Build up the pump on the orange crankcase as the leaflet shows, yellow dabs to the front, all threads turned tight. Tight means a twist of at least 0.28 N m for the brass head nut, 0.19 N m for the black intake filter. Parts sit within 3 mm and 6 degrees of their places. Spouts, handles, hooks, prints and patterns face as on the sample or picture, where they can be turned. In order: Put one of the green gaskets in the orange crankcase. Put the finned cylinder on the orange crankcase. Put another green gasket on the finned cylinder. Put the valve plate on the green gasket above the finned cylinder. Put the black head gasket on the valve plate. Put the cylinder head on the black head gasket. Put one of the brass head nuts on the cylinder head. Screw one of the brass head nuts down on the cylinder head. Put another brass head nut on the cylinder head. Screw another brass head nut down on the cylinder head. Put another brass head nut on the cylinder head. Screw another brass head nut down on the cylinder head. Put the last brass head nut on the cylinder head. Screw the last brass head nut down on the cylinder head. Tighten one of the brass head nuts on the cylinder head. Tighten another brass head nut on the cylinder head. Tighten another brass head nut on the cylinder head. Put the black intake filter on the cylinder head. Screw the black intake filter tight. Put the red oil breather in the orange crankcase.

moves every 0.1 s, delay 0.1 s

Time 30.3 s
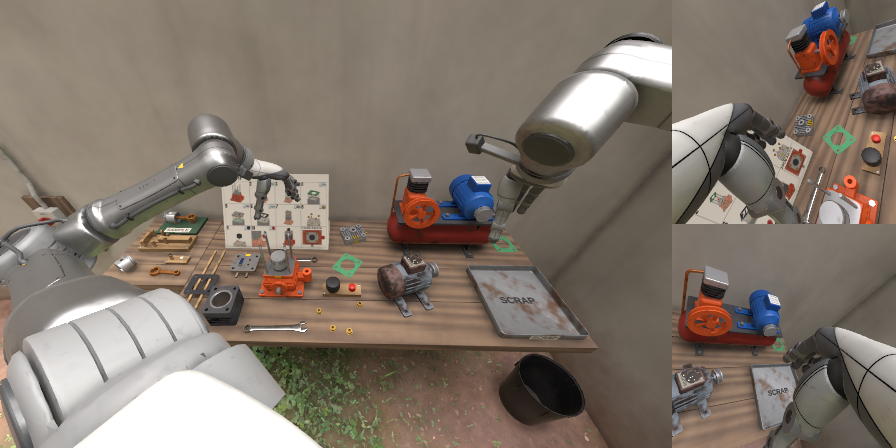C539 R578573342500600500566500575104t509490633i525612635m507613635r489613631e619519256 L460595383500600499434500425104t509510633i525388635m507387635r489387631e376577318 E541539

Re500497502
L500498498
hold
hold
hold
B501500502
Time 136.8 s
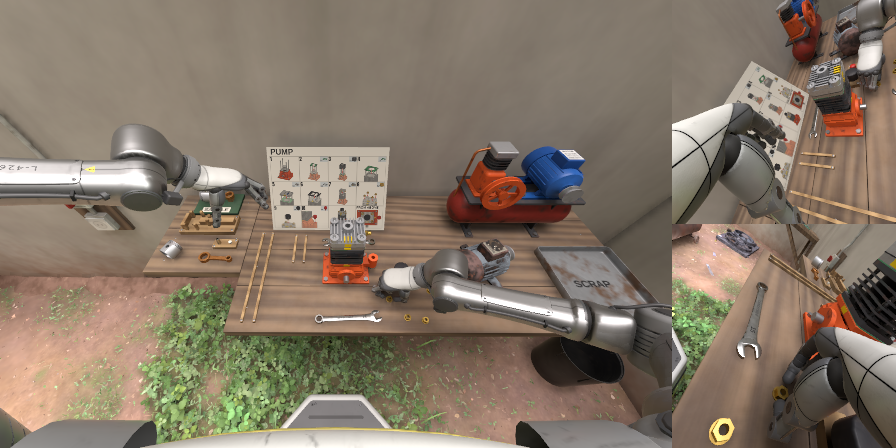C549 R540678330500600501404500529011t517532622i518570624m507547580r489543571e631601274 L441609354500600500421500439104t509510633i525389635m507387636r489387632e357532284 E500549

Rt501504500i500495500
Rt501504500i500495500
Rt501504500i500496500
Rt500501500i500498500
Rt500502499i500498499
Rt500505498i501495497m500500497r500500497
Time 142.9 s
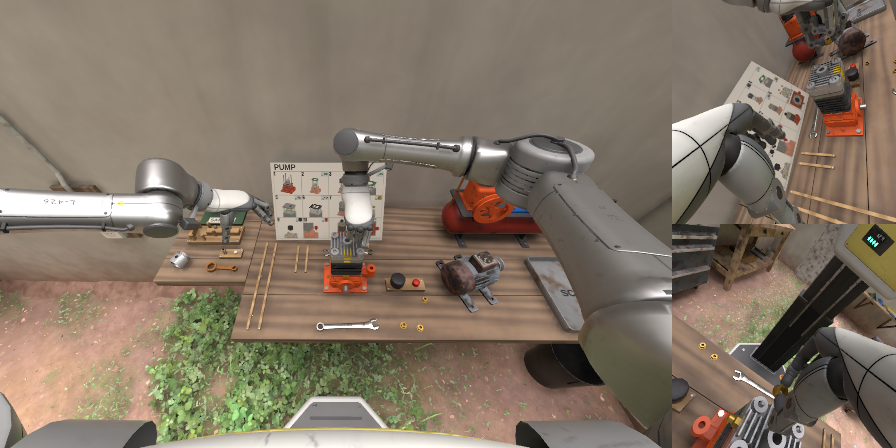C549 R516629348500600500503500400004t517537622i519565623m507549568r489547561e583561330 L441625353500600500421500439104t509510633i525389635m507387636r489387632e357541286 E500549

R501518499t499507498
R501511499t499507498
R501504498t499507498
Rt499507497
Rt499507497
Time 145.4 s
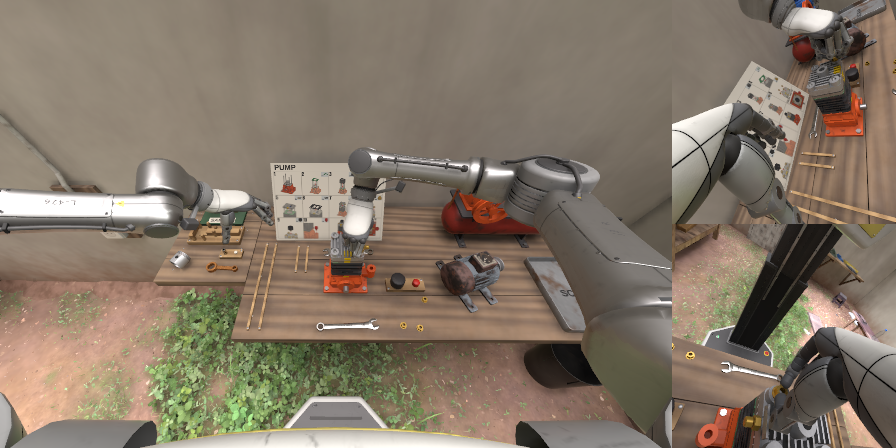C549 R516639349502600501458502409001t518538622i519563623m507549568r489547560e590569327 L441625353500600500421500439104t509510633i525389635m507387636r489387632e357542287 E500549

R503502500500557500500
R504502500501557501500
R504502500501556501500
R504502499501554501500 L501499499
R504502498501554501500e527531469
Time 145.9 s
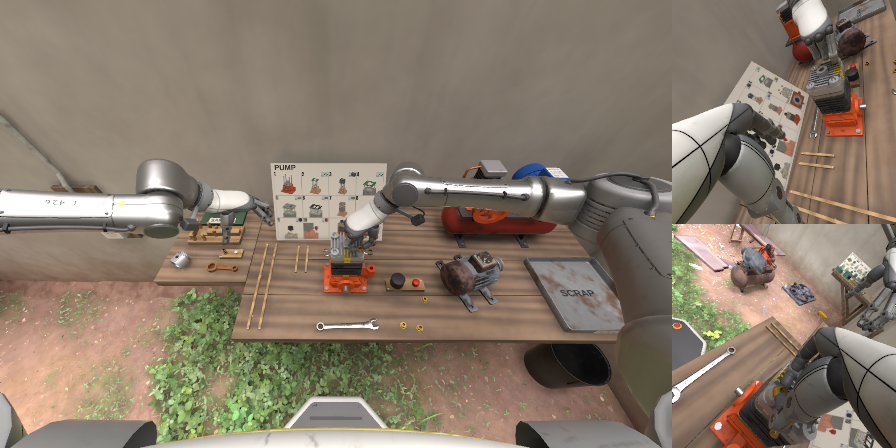C549 R517640349503600500401503485001t518539622i519563623m507549568r489547560e612568315 L441625353500600500421500439104t509510633i525389635m507387636r489387632e357542287 E500549

R503502498501555501500e518553466
R503502497502557501500
R503502497502557501500
R502502497502557501500
R502502497502557500500
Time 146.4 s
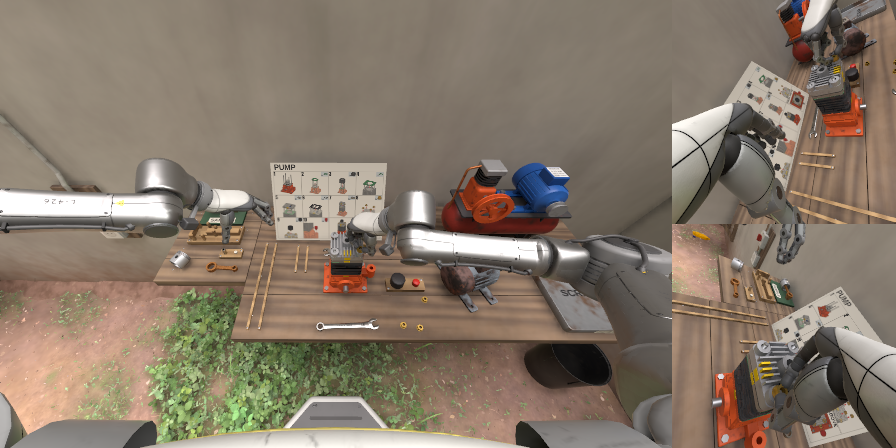C549 R517639349502600499431502573001t518539622i519564623m507549568r489547560e618590301 L441625353500600500421500439104t509510633i525389635m507387636r489387632e357542287 E500549

R502502497502557500500e457542501
R501502497501556500500e451534507
R501501497501541500500
R501501497501520499500
hold
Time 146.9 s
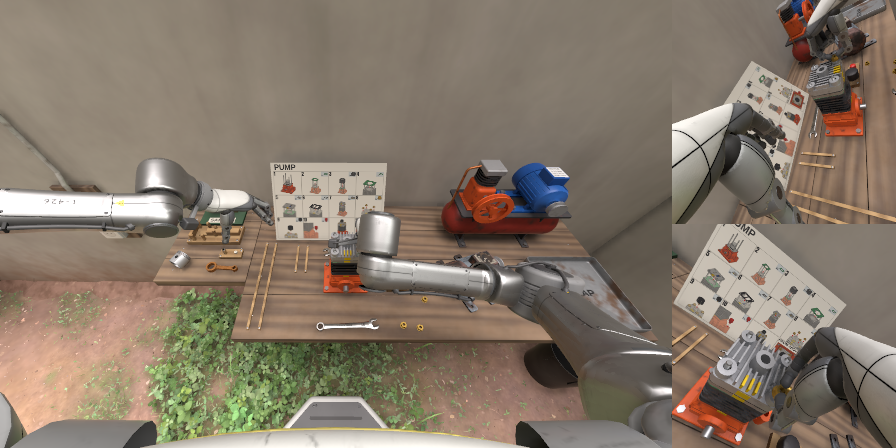C549 R517639348501600500509500600001t518539622i519563623m507549568r489547560e599610300 L441625353500600500421500439104t509510633i525389635m507387636r489387632e357542287 E500549

R502502498500501499500
Rt503517493i503484491
R501501498500500501500t501508498i501492497
R501500499500499502500t500499500i500499500
R501499499500498502500i500501500
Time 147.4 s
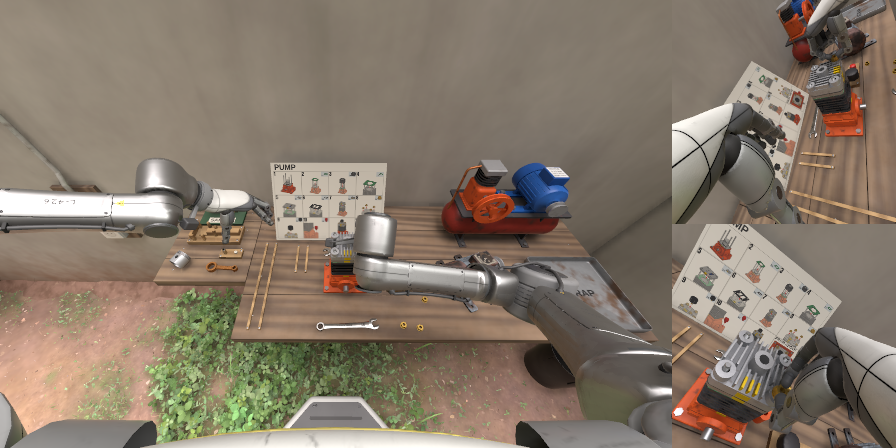C549 R517639348501600500511500599002t518539622i519564623m507549568r489547560e597611301 L441625353500600500421500439104t509510633i525389635m507387636r489387632e357542287 E500549

R501497499500495501500t500499500
R501497499500480500500t500499500i500501500
R501497499500461500500t500498500i500501500e539470498
R502498499500449500500t499495500i499505500m500499502r500499502
R502499499500446501500i499505500m500499506r500498505
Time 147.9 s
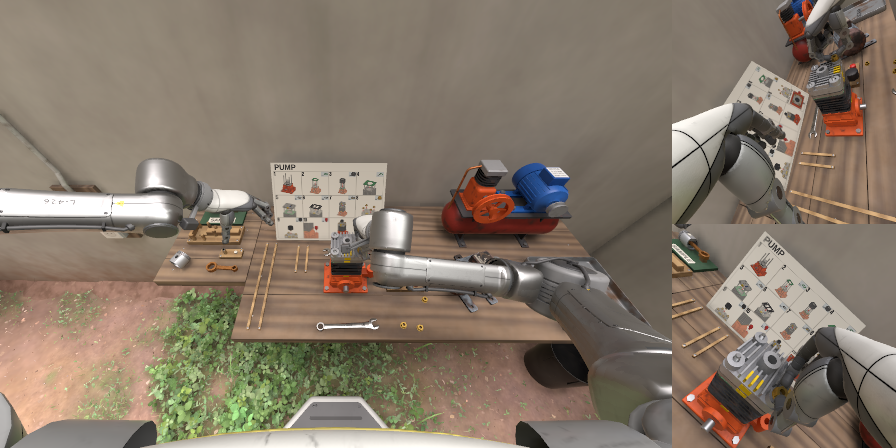C549 R517639348501600500474500596006t517536622i519566624m507549568r489547560e606605300 L441625353500600500421500439104t509510633i525389635m507387636r489387632e357542287 E500549

R501499500500445501500i499503500r500499506
R501498500499445502500m500500507r500499506
R500498501499445502500m500500506r500499505
R500498501499447501500m500499505r500498504
R500498501500449501500m500500502r500499503
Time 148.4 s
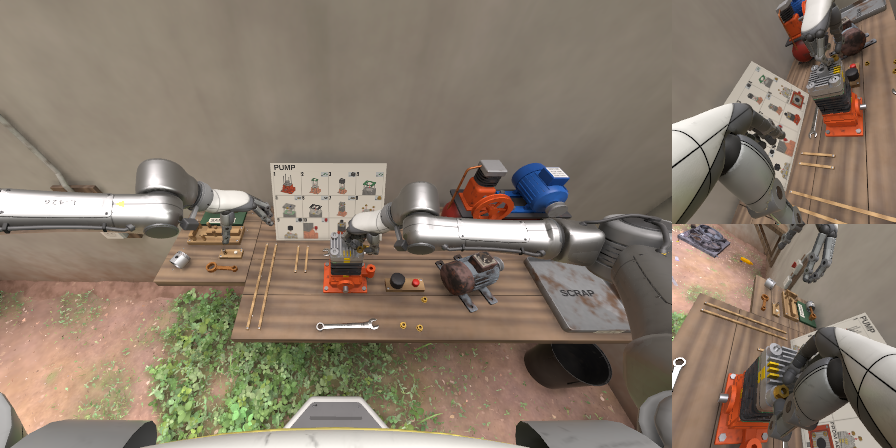C549 R517639348501600500406501534011t517532622i518570624m507548577r489544569e620580304 L441625353500600500421500439104t509510633i525389635m507387636r489387632e357542287 E500549

R500497500499450501500m500500502
R499497499499449501500r500500501
R498497498499447501500
R498499498499445500500
R498500498499444500500
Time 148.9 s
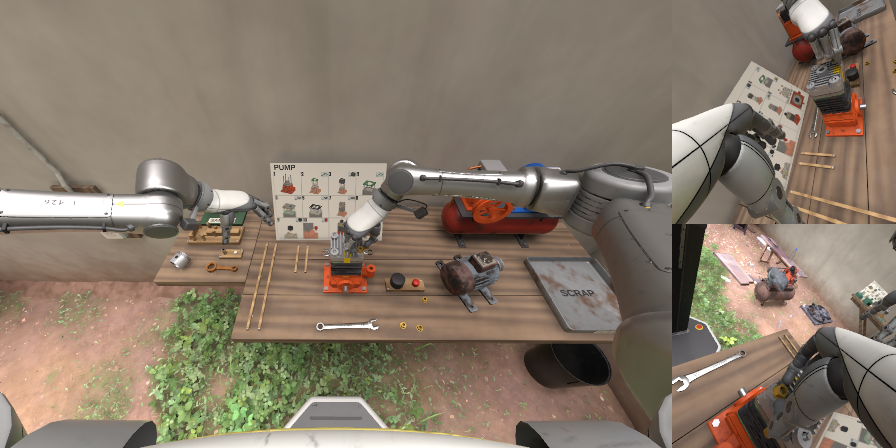C549 R517639349500600501415501447011t517532622i518570624m507547580r489544571e609565317 L441625353500600500421500439104t509510633i525389635m507387636r489387632e357542286 E500549

R498500497499444499500
R499500497499445499500e447500522
R500500498499455499500
R500499498499474499500
R501499498500491499500
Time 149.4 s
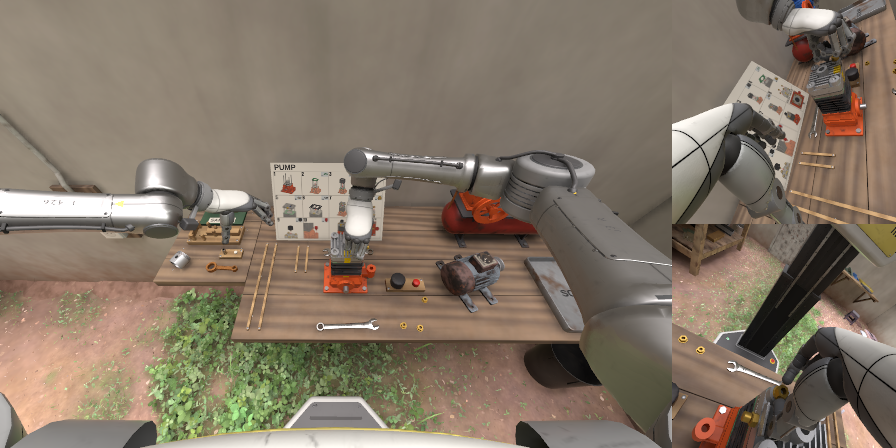C549 R516640348499600500486500401011t517532622i518570624m507547580r489544571e588567328 L441625353500600500421500439104t509510633i525389635m507387636r489387632e357542286 E500549

hold
hold
hold
R500499499500497499500t500501500i500498500
R500499499500496499500t501505500i501495500
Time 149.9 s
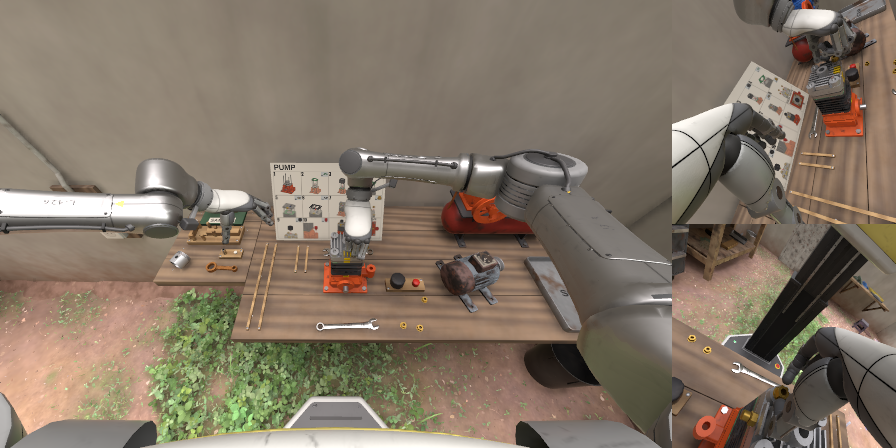C549 R516640348500600500489500401011t517532622i518570624m507547580r489544571e585567328 L441625353500600500421500439104t509510633i525389635m507387636r489387632e357542286 E500549

R500499499500500500500i501495500
R501499499500509500500t501505500i501495500
R502499499501527500500t501505500i501495500
R503500500501544500500t500501500i500499499e536501487
R503500499500553501500t500505498i500494497m500500499r500500499
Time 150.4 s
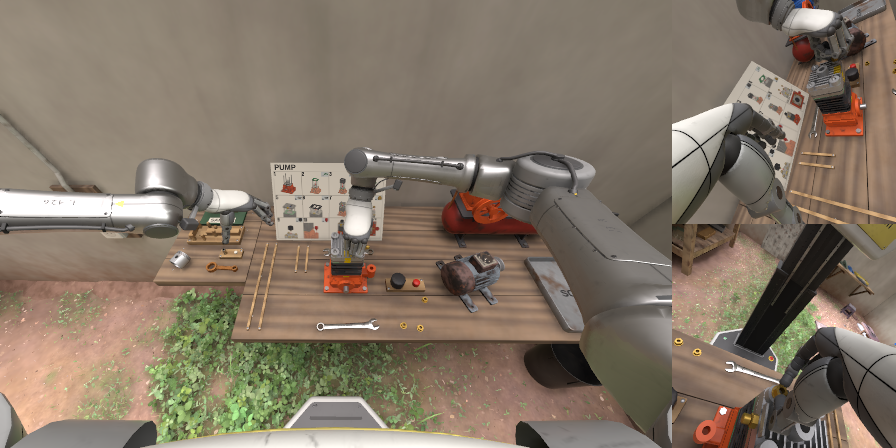C549 R516639348501600501468501405003t517537623i519565625m507547580r489544571e588567327 L441625353500600500421500439104t509510633i525389635m507387636r489387632e357542286 E500549

R503500499500556501500t501511496i502489494m500500496r500500497e546500479
R502500499501556501500t501514494i502485492
R503500500501556501500t501514495i503486493m500500497r500500497
R503500499501554501500t501513495i503485493m500500497r500500497
R503500499501552501500t501513496m500500497r500500497e531510475
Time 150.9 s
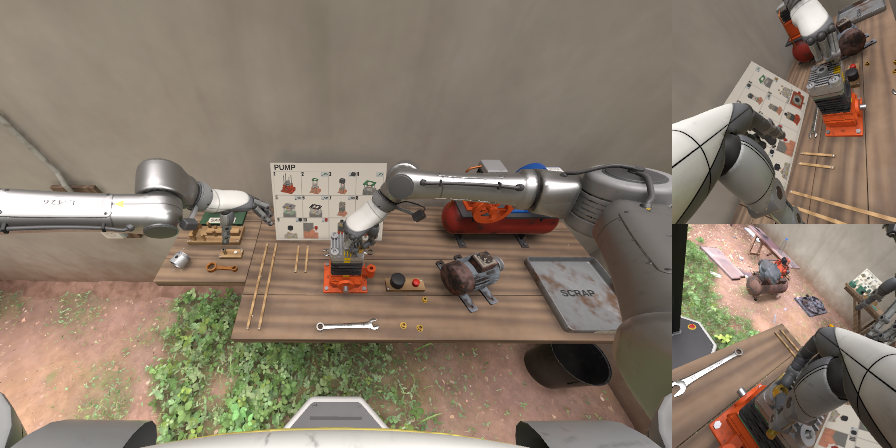C549 R516640349502600500404502473001t518539621i519565624m507548576r489544568e610566317 L441625353500600500421500439104t509510633i525389635m507387636r489387632e357542286 E500549

R502500498501550502500t501513496m500500497r500500497
R502500497501550502500t501513495m500500497r500501497
R501500497501551502500t501513495m500500497r500501497
R501500497501554501500t501512495m500500497r500501497
R500500497501556501500t501512495m500500497
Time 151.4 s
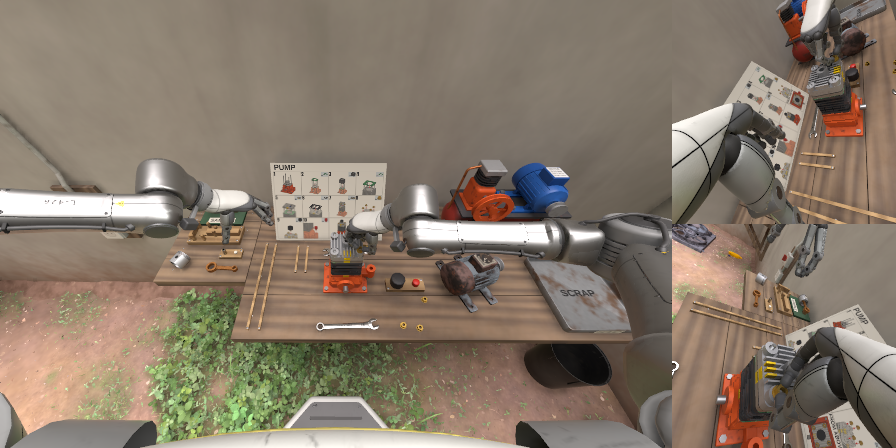C549 R517640349501600499418501557001t518539622i519564624m507548571r489545563e620580304 L441625353500600500421500439104t509510633i525389635m507387636r489387632e357542287 E500549

R500500498501556500500t501512495m500501498r500501498
R500500498501556500500t501513496m500501498
R500500498501556499500t501513496r500502499
R500501498501543499500t501513495
R500501498501522499500t501514495
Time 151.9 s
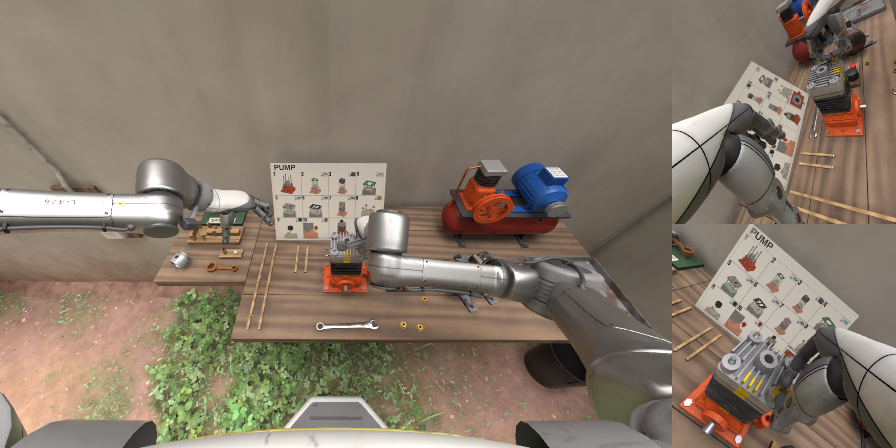C549 R517639348499600499501501600001t518538622i519563623m507549568r489546560e604606301 L441625353500600500421500439104t509510633i525389635m507387636r489387632e357542287 E500549

Rt501514494i502487493
Rt501514495
Rt501513495
Rt500506498i501494497
Rt500500501i501500500
R500500499500498499500t500499500i500501500
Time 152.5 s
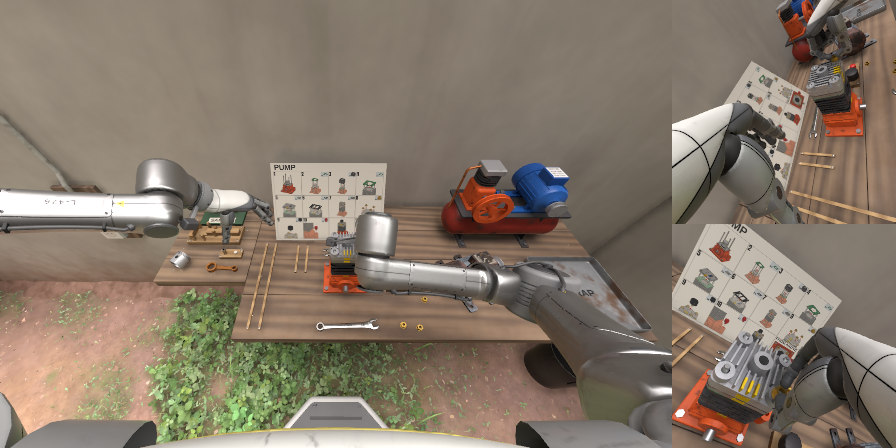C549 R517639348500600500511500599001t518538622i519563623m507549567r489547560e598610301 L441625353500600500421500439104t509510633i525389635m507387636r489387632e357542287 E500549

R500498499500495499500t500499500
R500497499500481500500t500499500i500501500e521484501
R501498499500461500500t500498500i500501500
R502499499500448500500t499495500i499505500m500500501r500499501
R502499499500443501500m500499506r500498505
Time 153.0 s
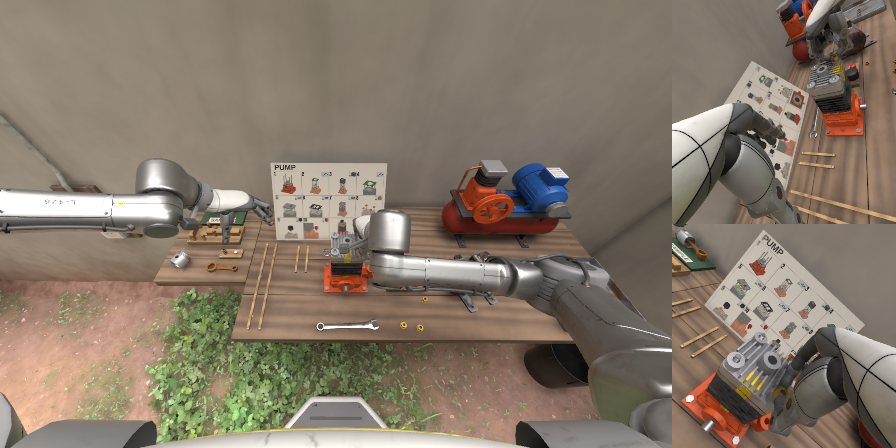C549 R517639348502600500475500597005t517536622i519566624m507549567r489547560e606604301 L441625353500600500421500439104t509510633i525389635m507387636r489387632e357542287 E500549

R501498500499442501500m500498508r500497507e536446506
R501498500499442501500m500498508r500497507
R500498501499444502500m499500506r500499506
R500498501499447502500m499500504
R501497501499450501500
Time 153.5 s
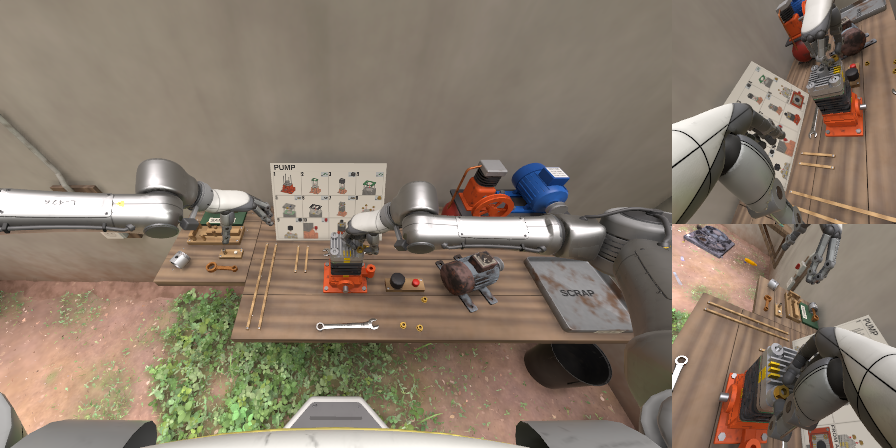C549 R517640348502600500405502531010t517532622i518570624m507547578r489543569e620578306 L441625353500600500421500439104t509510633i525389635m507387636r489387632e357542287 E500549

R500497500499451501500m500500502r500500501
R499497499499450501500
R498497498499447501500r500500501
R498498498499444500500
R498499498499442499500
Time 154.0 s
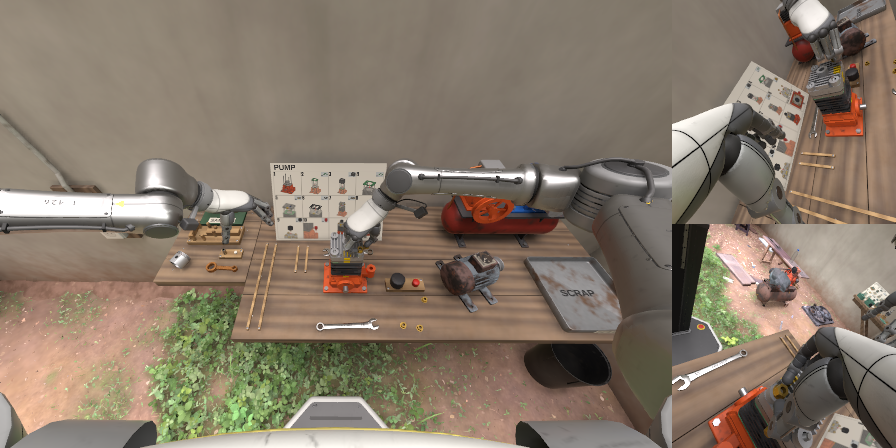C549 R517639349500600501416501446010t517532622i518570624m507546580r489544571e608564318 L441625353500600500421500439104t509510633i525389635m507387636r489387632e357542287 E500549

R498500497499441499500
R498500497499442499500e444501522
R499500497499446499500
R500499498499464499500
hold
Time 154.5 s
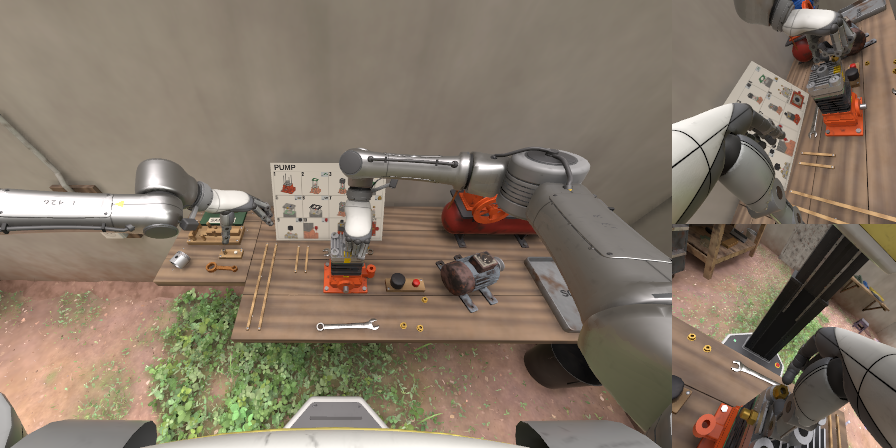C549 R516640348499600500497500400010t517532622i518570624m507546580r489544571e585566328 L441625353500600500421500439104t509510633i525389635m507387636r489387632e357542286 E500549

R502499499500497499500
hold
hold
hold
Rt500503500i500496500
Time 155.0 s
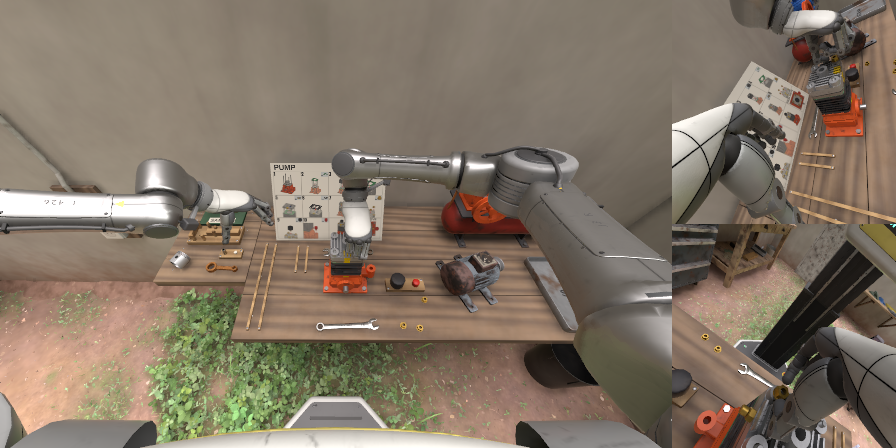C549 R516640348500600500503500400010t517532622i518570624m507546580r489544571e582566330 L441625353500600500421500439104t509510633i525389635m507387636r489387632e357542286 E500549

Rt501505500i501495500
R501499499500503500500i501495500
R501499499501510500500t501505500i501495500
R501500499501528500500t501505500i500495500e520501494
R502500499501545500500t500501500i500499499
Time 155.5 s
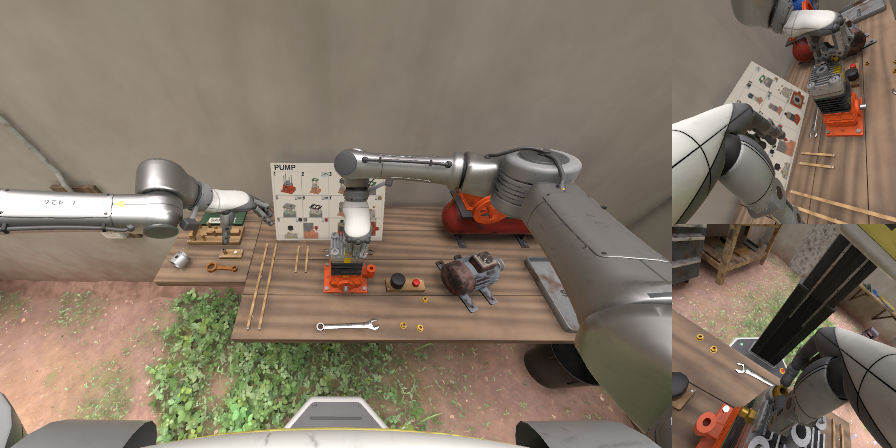C549 R516640348501600501493501400003t517537622i519565624m507546580r489544571e583566329 L441625353500600500421500439104t509510633i525389635m507387636r489387632e357542286 E500549

R503499500500555501500t501505498i501494497m500501499r500500499e545502483
R503500500500557501500t501511496i502489494m500500497r500500497
R502499499500558501500t501515494i502485493m500500496e549497476
R502500499501557501500t501514495r500500497
R503500499501555502500t501514495m500500497r500500497
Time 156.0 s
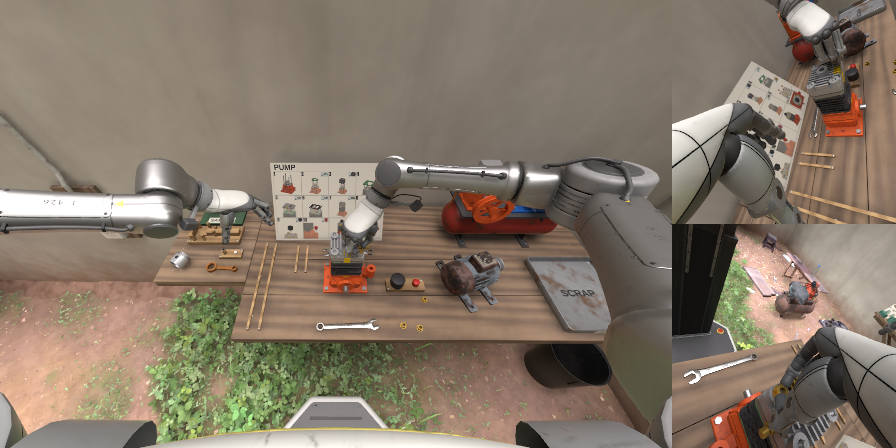C549 R516640349502600500414502449001t518538622i519564624m507547577r489544569e603565321 L441625353500600500421500439104t509510633i525389635m507387636r489387632e357542286 E500549

R503500498501552502500t501513495m500500497r500500497
R502500498501550502500t501513495m500500497r500500497e528520474
R501500497501549501500t501513495m500500497r500501497
R501500497501550501500t501513495i503485492m500500497r500501497
R501500497501553501500t501513495m500500497r500501497
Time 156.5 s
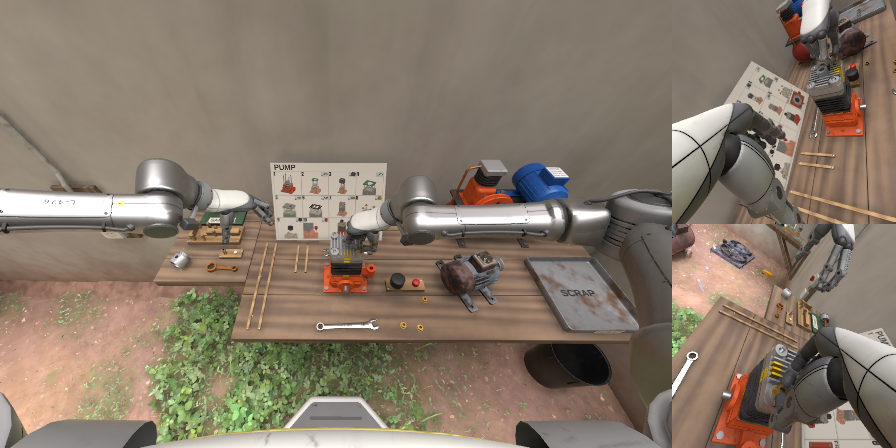C549 R517640349502600500406502535001t518539622i518564624m507547572r489544564e619571309 L441625353500600500421500439104t509510633i525389635m507387636r489387632e357542286 E500549

R500500497501556501500t501513495m500501497
R500500497502558501500t501513495r500501498
R500500497502558500500t500513495m500501498
R499500498501558500500t500513496m500501499r500501499
R499500498501548499500t500513496
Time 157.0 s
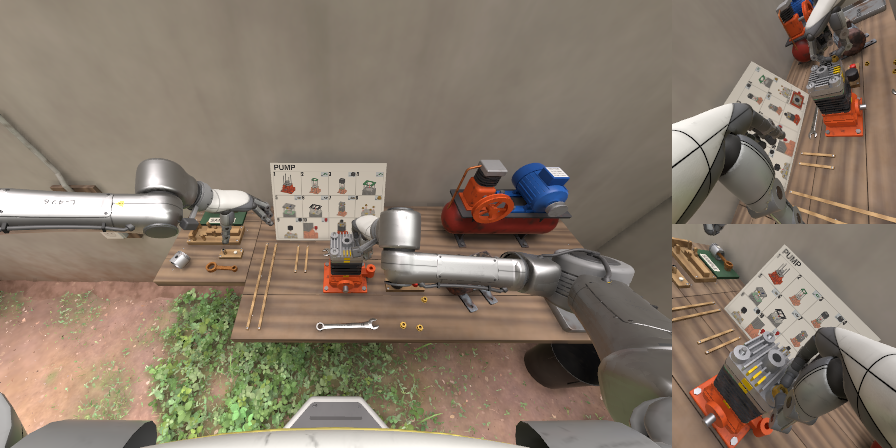C549 R517640348500600500477500597001t518539622i518564624m507548568r489546561e611599301 L441625353500600500421500439104t509510633i525389635m507387636r489387632e357542287 E500549

R499500498501527499500t501513495
Rt501513495
Rt501513495
Rt501513495
Rt500508498i501492497
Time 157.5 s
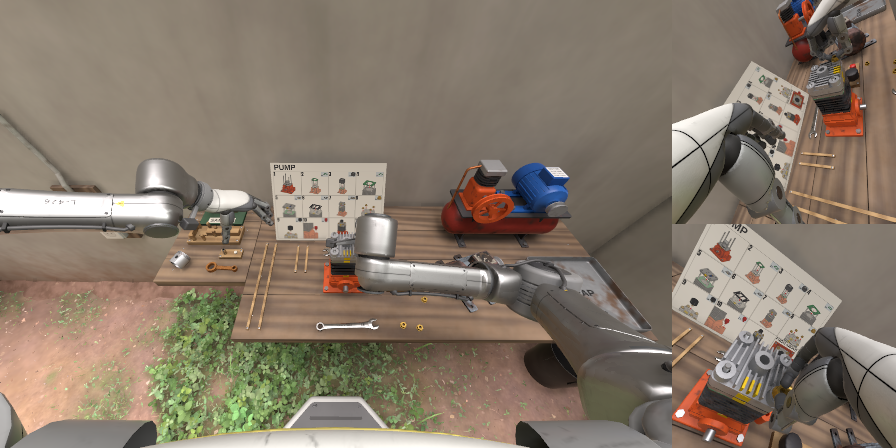C549 R517640348500600501511499599001t518539622i519563623m507549568r489546560e598609301 L441625353500600500421500439104t509510633i525389635m507387636r489387632e357542287 E500549

Rt500501500i500499500
R500499499500498500500t500499500i500501500e502496503
R500497499500496500500e505493503
R501497499500485500500t500499499i500500499
R501498500500466499500i500501500
R502499500500450499500t499496500i499504500
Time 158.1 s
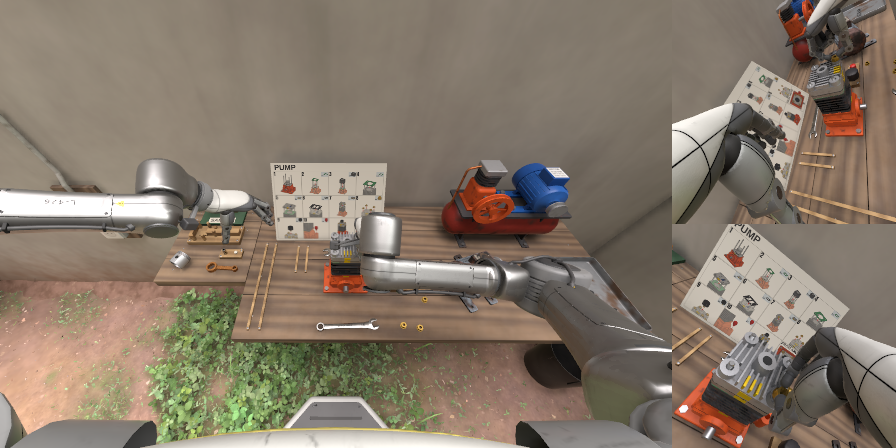C549 R517639348500600500496500600004t517537622i519565623m507549568r489546560e601607302 L441625353500600500421500439104t509510633i525389635m507387636r489387632e357542287 E500549

R502498499499443500500e546452500
R502498499499442501500
R501498500499442502500t500498500i500501500m500499505r500498505
R500499500499444502500i500501500m500499506r500497507
R500498501499448501500m500500506r500498508
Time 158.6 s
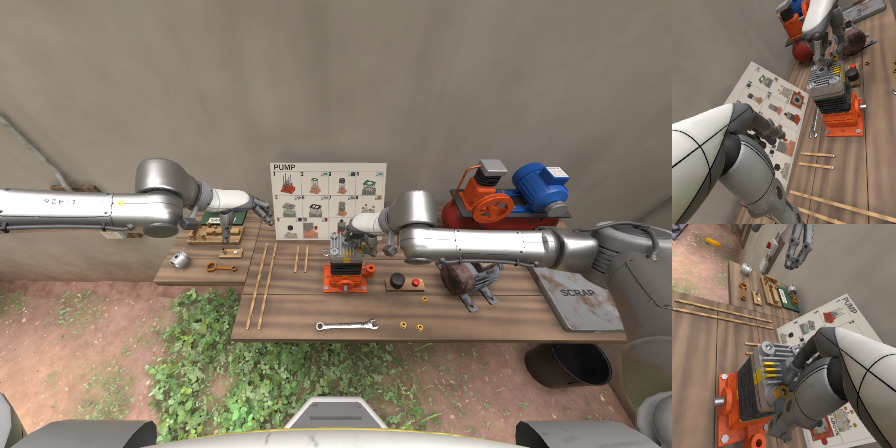C549 R516639348502600500415501552009t517533622i518569623m507548570r489545563e619584303 L441625353500600500421500439104t509510633i525389635m507387636r489387632e357541287 E500549

R501497502499451501500m500500506r500499506
R500497502499452501500m500500506
R499497500499451501500m500500502r500500502
R498498498499448500500m500500502
R498498497499444500500m500500502
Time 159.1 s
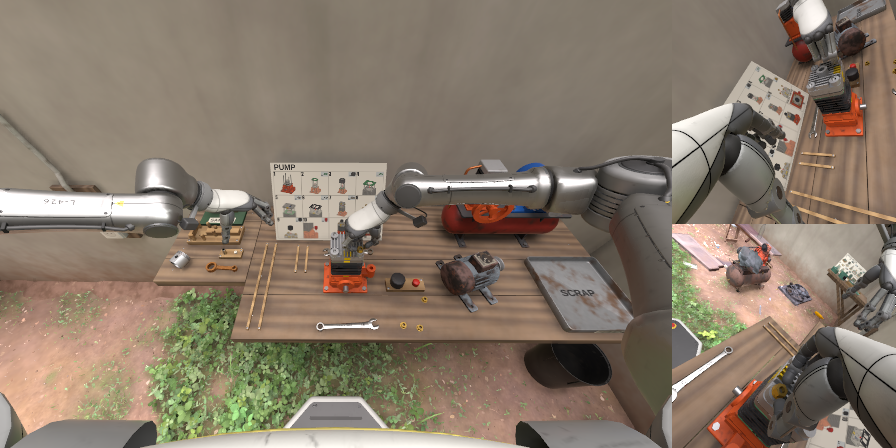C549 R517639349501600501405501469010t517532622i518570624m507548578r489543571e613561316 L441625353500600500421500439104t509510633i525389635m507387636r489387632e357541286 E500549

R498499497499442500500m500500502
R499500498498442500500m500500501
R499500498499442499500e445502522
R499500497499443499500
R500500498500458498500
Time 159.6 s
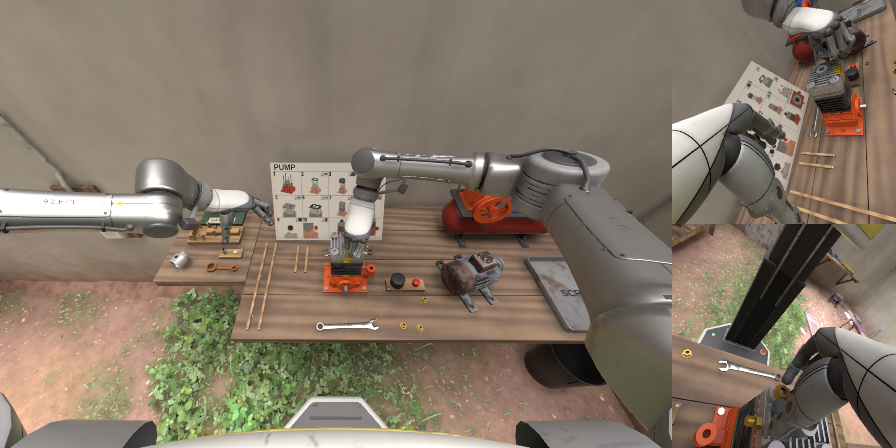C549 R516640348499600501475501403010t517532622i518570624m507547580r489543571e591565327 L441625353500600500421500439104t509510633i525389635m507387636r489387632e357541286 E500549

R501499498500479498500
hold
hold
R501500499500501500500
Rt500503500i500496500
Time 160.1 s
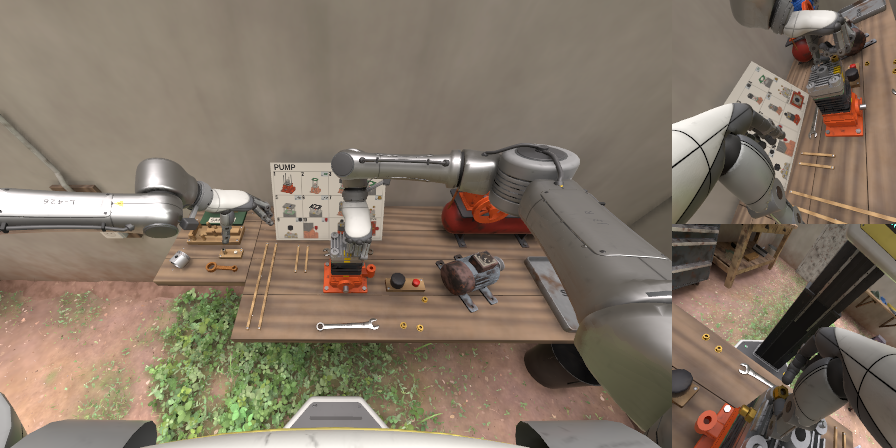C549 R516640348500600500503500400010t517532622i518570624m507547580r489543571e581565330 L441625353500600500421500439104t509510633i525389635m507387636r489387632e357541286 E500549

R500499499500504500500t501504500i501495500
R501499499500511500500t501504500
R502500499500528501500t501504500i501495500e520501494
R502500499500545501500t501504500i499500500
R503499500500555501500t499500500i500499499e546498483
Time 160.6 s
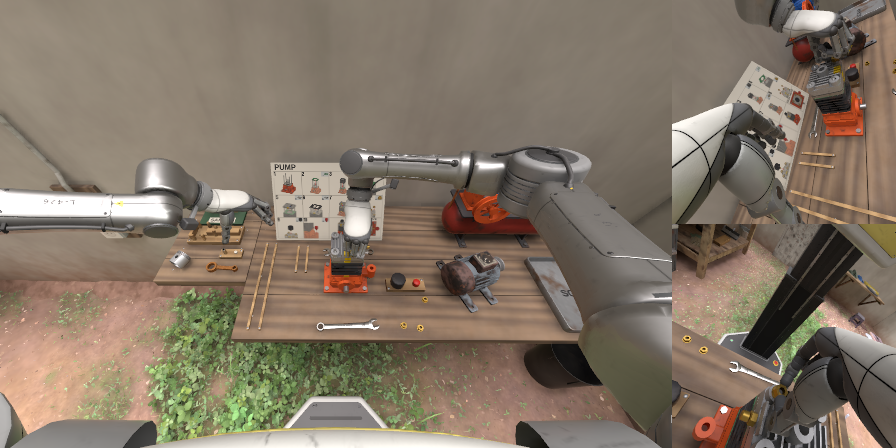C549 R516640348501600500476500403004t517536622i519565624m507547580r489543571e586565329 L441625353500600500421500439104t509510633i525389635m507387636r489387632e358542286 E500549

R503499500500558501500t501505498i501494497m500500499r500500499
R503499499500558501500t501510496i502488494m500500496r500500497
R503499499501557501500t501514495i502485493
R503500499501554501500t501513495m500500497r500500497
R503500499501550501500t501513496m500500497r500500497
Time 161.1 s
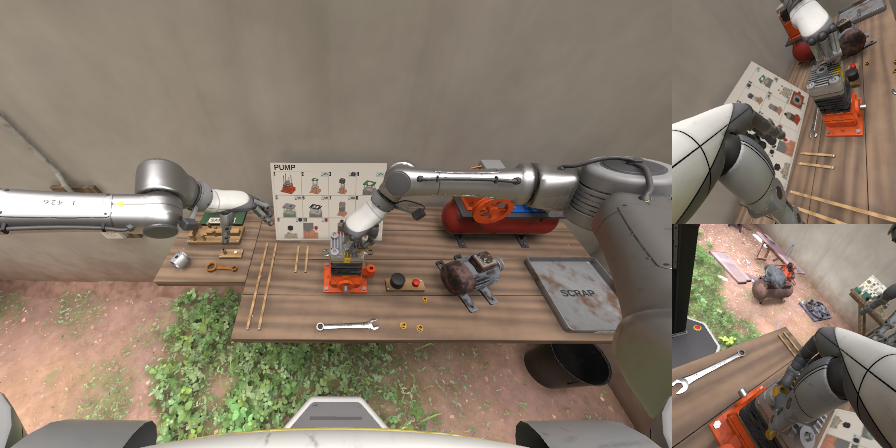C549 R516640349502600500406502467001t518538621i519564623m507547576r489543568e608563319 L441625353500600500421500439104t509510633i525389635m507387636r489387632e357542286 E500549

R502500498501548501500t501512496m500500497r500500497e526517477
R501500497501547501500t501512496m500500497r500500497
R501501497501549502500t501513495m500500497r500501497
R501501497501553502500t501513495m500500497r500501497
R501501497501557501500t501513495m500500497
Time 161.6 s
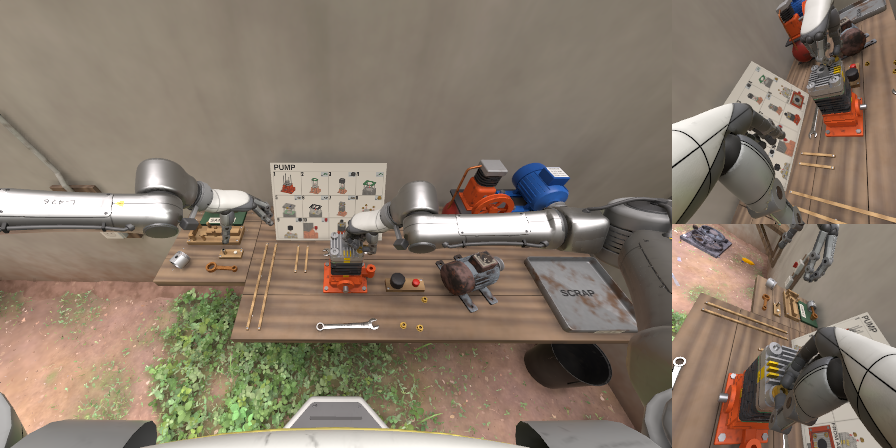C549 R517640349501600499413501550001t518538622i519563623m507548572r489544563e620573307 L441625353500600500421500439104t509510633i525389635m507387636r489387632e357542286 E500549

R501500497502558500500t501513495m500500497r500501498
R500500497502558500500t500513495m500501498
R500500498501558500500t500513495m500501498r500501499
R500500498501550500500t500513495r500502499
R499500498501529499500t500513495e468520505
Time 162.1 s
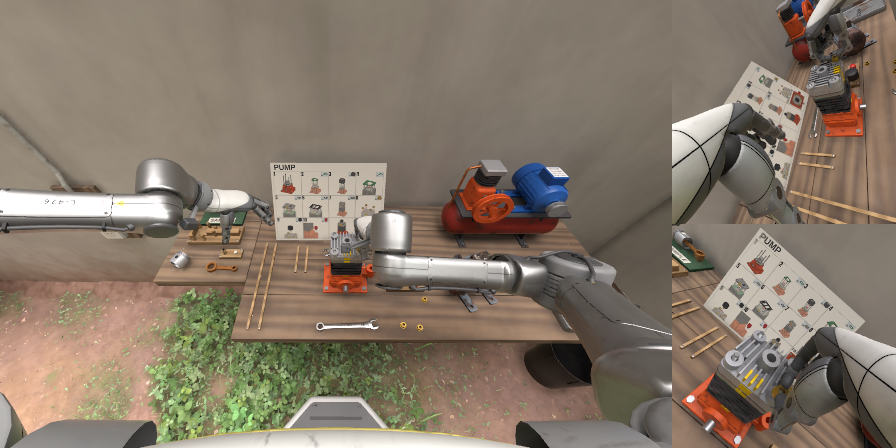C549 R517640348499600499495501600001t518538622i519563623m507548568r489545561e607602302 L441625353500600500421500439104t509510633i525389635m507387636r489387632e357542287 E500549

Rt500513495
Rt500513495
Rt500513495
Rt500508497i501492497
Rt500501500i500499500
R500500499500499500500t500499500i500501500
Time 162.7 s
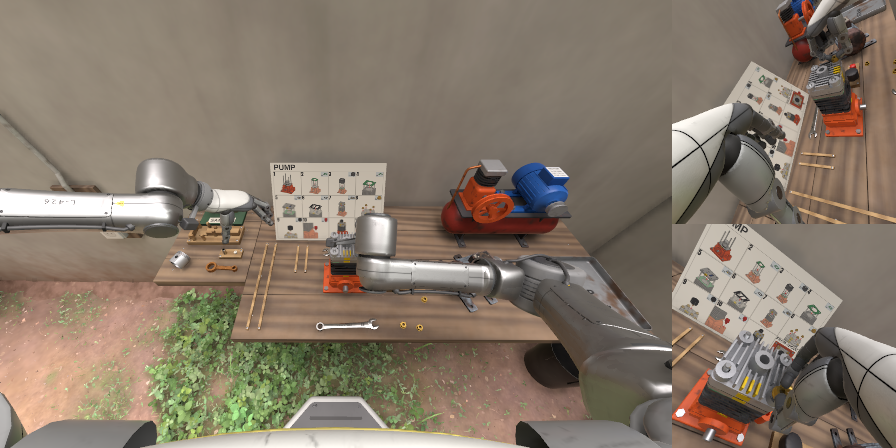C549 R517640348500600500511500599002t518538622i519563623m507549567r489547560e599607303 L441625353500600500421500439104t509510633i525389635m507387636r489387632e357542287 E500549

R500498499500496500500
R501497499500487500500t500499500i500500499
R501497499500468500500t500499500i500501500
R502499499500451500500t499496500i499504500e545461496
R502499499500443500500
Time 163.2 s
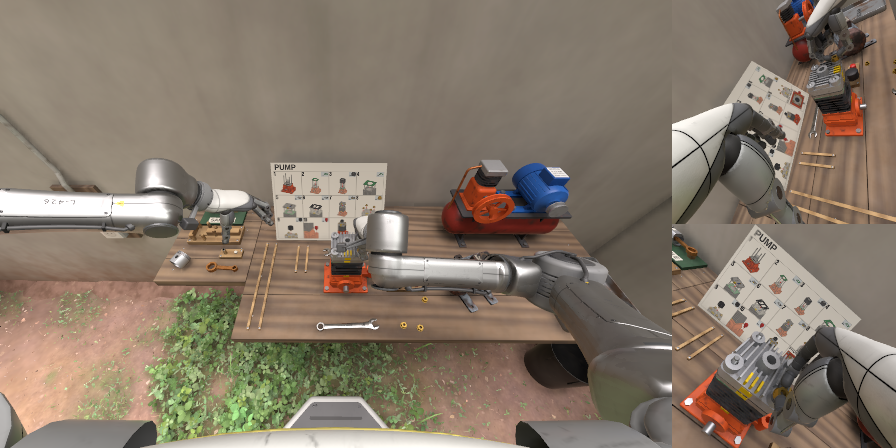C549 R517639348501600500481500598005t517536622i519565623m507549567r489547560e605603302 L441625353500600500421500439104t509510633i525389635m507387636r489387632e357542287 E500549

R502498500500442501500
R501498500500442501500i500501500m500499505r500498505
R500498500500443502500t500499500m500499506r500497507
R500498501499447502500m500501508r500497507
R501497502499452501500i500501500m500500507r500499506
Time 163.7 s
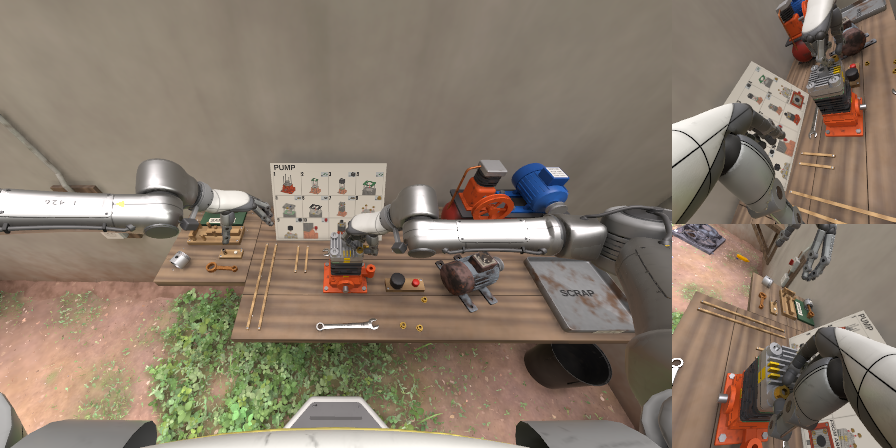C549 R516640348501600501407501536009t517532622i518569623m507547572r489544566e620577306 L441625353500600500421500439104t509510633i525389635m507387636r489387632e357542287 E500549

R501497502500454500500m500499506
R500497500499454500500m499500502r500500503
R498498498499451500500m500500502
R498498497499446501500
R498499497499442500500
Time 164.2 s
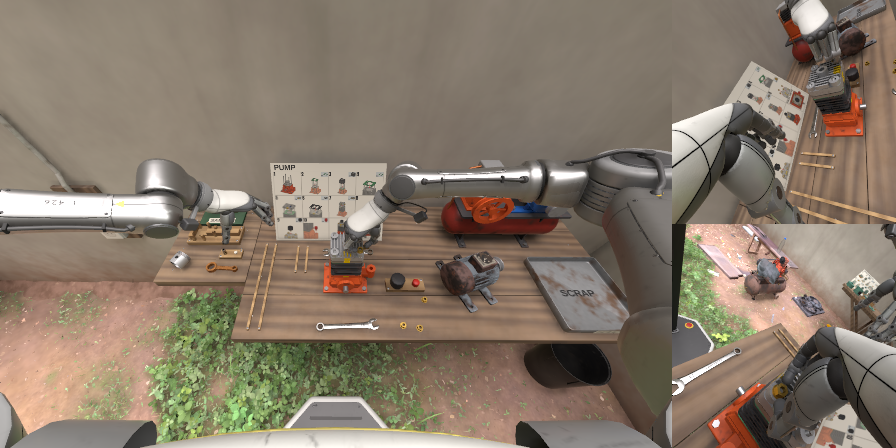C549 R517640349500600502411501455010t517532622i518570623m507547579r489544571e610560318 L441625353500600500421500439104t509510633i525389635m507387636r489387632e357542287 E500549

R498499498499441499500
R498500498499442499500e444504523
R499500498499442499500
R500500497499454498500
R501499498500475498500
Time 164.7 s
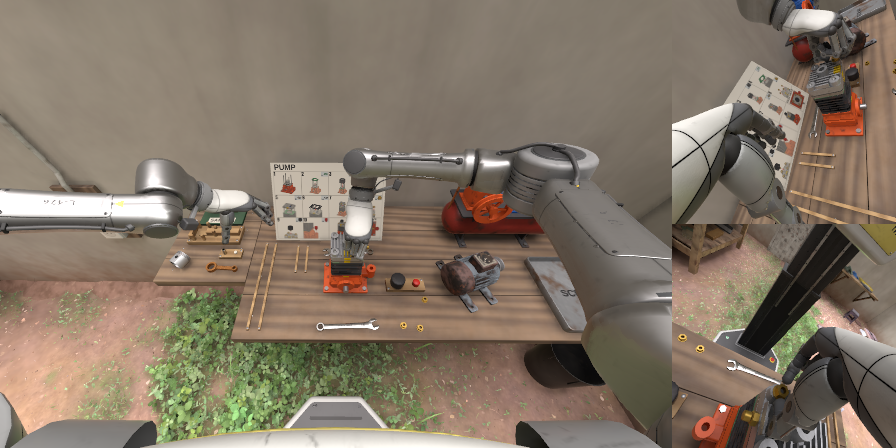C549 R516640348499600500490500401010t517532622i518570623m507547580r489544571e587563328 L441625353500600500421500439104t509510633i525389635m507387636r489387632e357541286 E500549

hold
hold
R501500498
hold
hold
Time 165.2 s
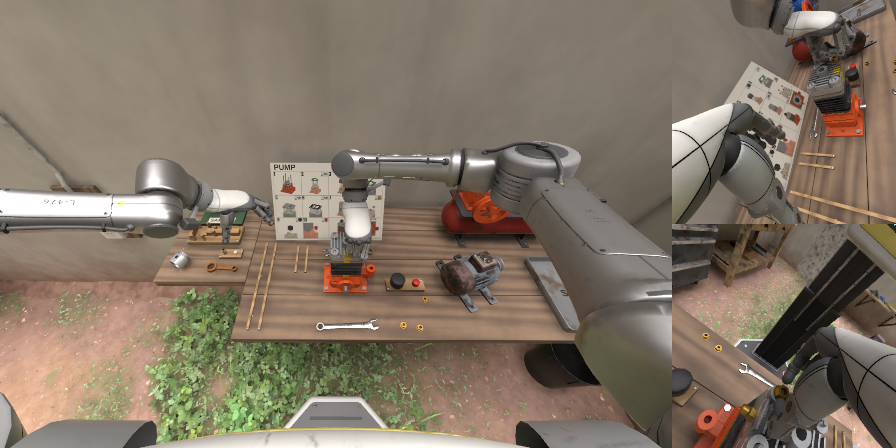C549 R516640348500600501502501400010t517532622i518570623m507547580r489544571e581564330 L441625353500600500421500439104t509510633i525389635m507387636r489387632e357542286 E500549

R500499498
hold
hold
hold
R501500499500504501500t500503500i500497500
R501499499500509501500t501504500i500496500e505498499
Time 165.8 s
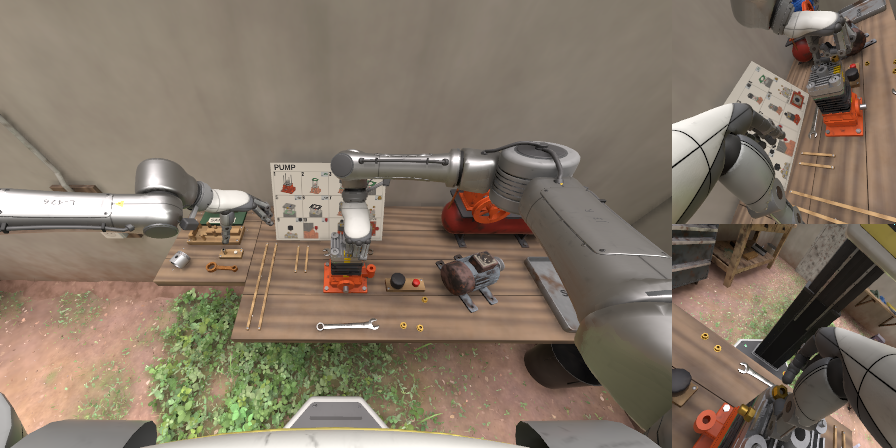C549 R516640348500600501502501400010t517532622i518570623m507547580r489544571e581564330 L441625353500600500421500439104t509510633i525389635m507387636r489387632e357542286 E500549

R502499499500511500500t500504500
R502498500500513500500t501504500i501496500
R502500499500528500500t501504500i501496500
R502500499500545501500t500499500i500496500
R503499499500554501500t500503499i500498499e546500482
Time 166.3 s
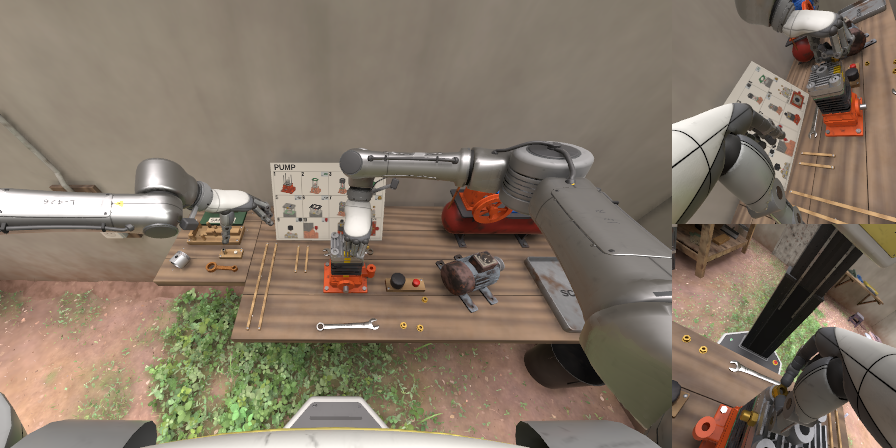C549 R516640348500600501477501403003t517537622i519565623m507547580r489544571e587563328 L441625353500600500421500439104t509510633i525389635m507387636r489387632e357541286 E500549

R503499500500556501500t501509497i501493497m500500497r500500497
R502500500500556501500t501515495i502488494e545492478
R502500500501556501500t501514495i502487494m500500496r500500497
R503500499501552501500t501515495i502486493m500500497r500500497
R502500498501547502500t501513495i503486493m500500497r500500497e528503480
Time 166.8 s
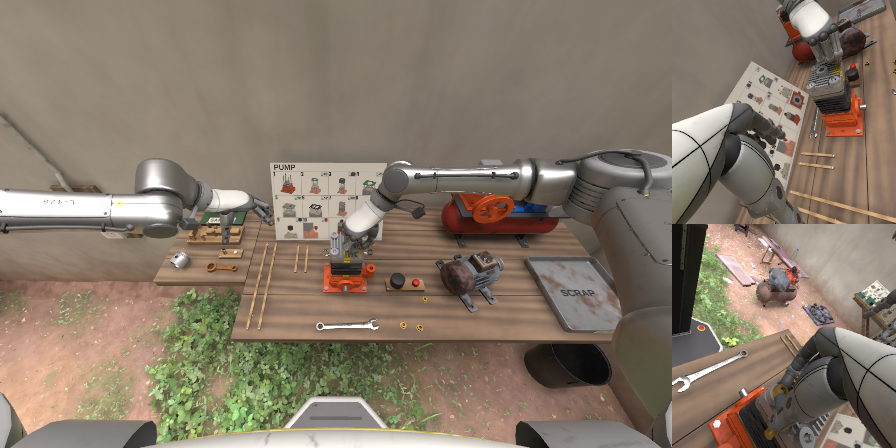C549 R516640349502600500407502464001t518538622i519565623m507547577r489544568e609560319 L441625353500600500421500439104t509510633i525389635m507387636r489387632e357541286 E500549

R502500497500545502500t501513496m500500497r500500497e526524476
R501500497500546502500t501513496m500500497r500501497
R500500496501548501500t501513496m500500497r500501497
R500500497501552500500t501513495m500500497r500501497
R500500497501555501500t501513495m500500497
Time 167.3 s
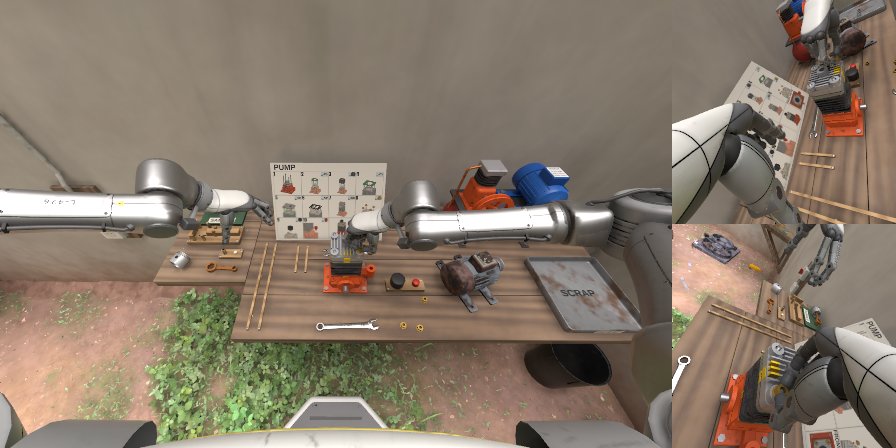C549 R517640348501600499410501544001t518539622i520564623m507547572r489544563e620573307 L441625353500600500421500439104t509510633i525389635m507387636r489387632e357542286 E500549

R500501497501557501500t501513495m500501497r500501498
R500501498501557500500t501513495
R499500498501557499500t501513495r500502499e451547505
R499500498501549499500t501513495
R499500498501528499500t501513495
